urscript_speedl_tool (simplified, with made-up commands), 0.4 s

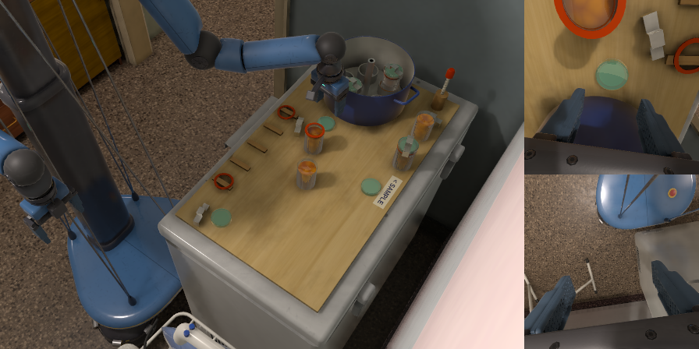R -490 1047 597, 0 100 0, 59 0 81, 94. L 180 1051 977, 9 99 10, -69 -1 72, 64. Base. Camera 2000, -1 82 57, 100 1 0

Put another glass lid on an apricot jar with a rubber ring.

right: speedl(in_tool([0.000, 0.000, 0.000, 0.00, 0.00, 0.00]), a=5)
right: rq_move(0)
left: speedl(in_tool([0.014, 0.000, 0.054, 0.00, 0.02, 0.00]), a=5)
left: rq_move(80)
set_base([0.000, 0.000, 0.000])
